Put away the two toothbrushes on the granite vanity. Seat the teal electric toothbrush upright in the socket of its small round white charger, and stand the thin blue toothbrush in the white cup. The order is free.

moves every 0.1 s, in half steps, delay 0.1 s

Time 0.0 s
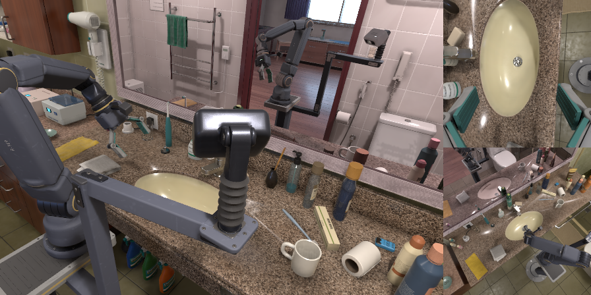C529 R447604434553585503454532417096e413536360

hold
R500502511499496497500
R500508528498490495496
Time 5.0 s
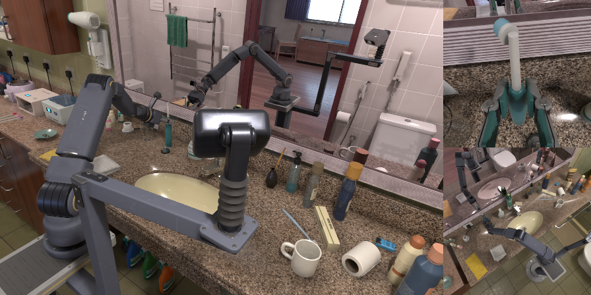C529 R452636548554548569579500438022e421566448

R488468498500492500500
R473456492500490500500
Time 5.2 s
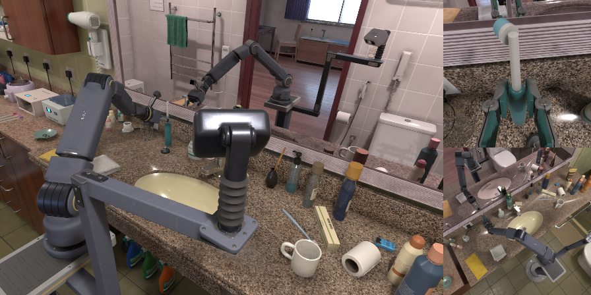C529 R450633548552548571581500441022e421564446

R452452486500488500500
R428456481500484500500
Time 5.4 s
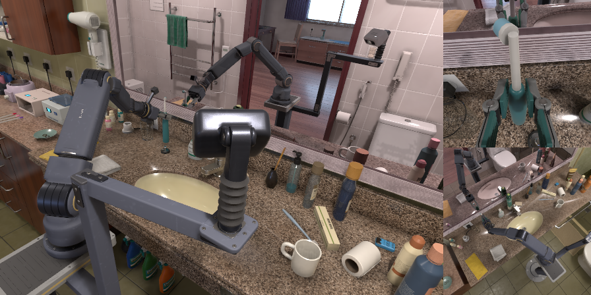C529 R445627547548548573583500445022e420559442

R416462478500482500500
R407470481500480500500
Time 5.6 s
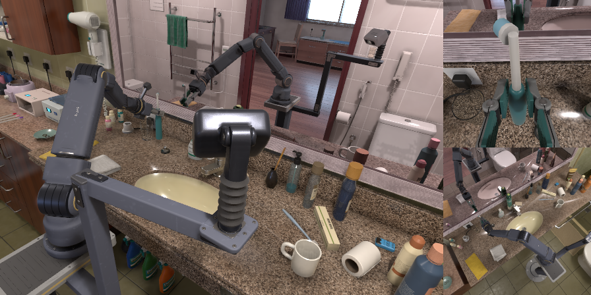C529 R436623544543548576587500451022e417555438

R406476489500480500500
R407482503500482500500
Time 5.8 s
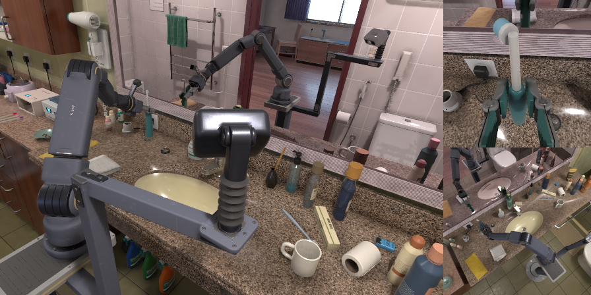C529 R426620543537548579591500457022e415553436

R410486517500482500500
R417490537500480500500
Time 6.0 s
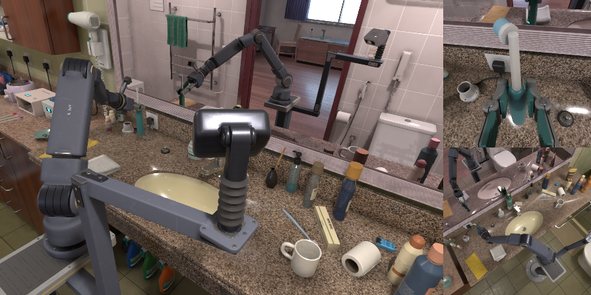C529 R416619545532548581593500464022e412553436

R425494555500480500500
R435496569502480501500
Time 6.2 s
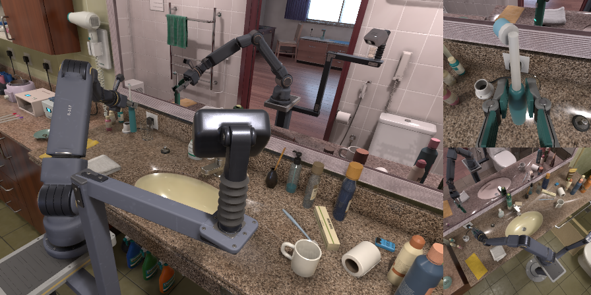C529 R407618551526549583596499471022e410557439

R445496582502480501500
R455500588500480500500
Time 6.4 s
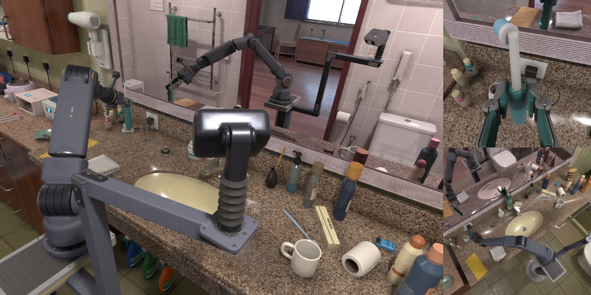C529 R401618560520549585597500478022e410563445

R465504590500482500500
R474508578502488501500
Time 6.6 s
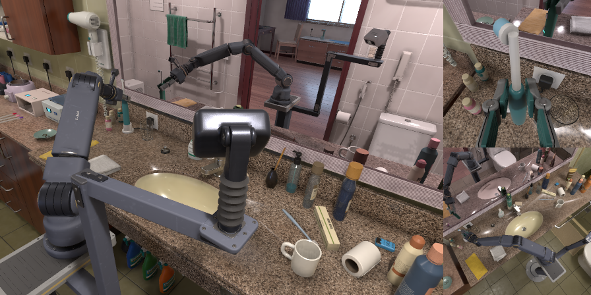C529 R397619569514549586599499484022e411572452

R483514562
R490516548
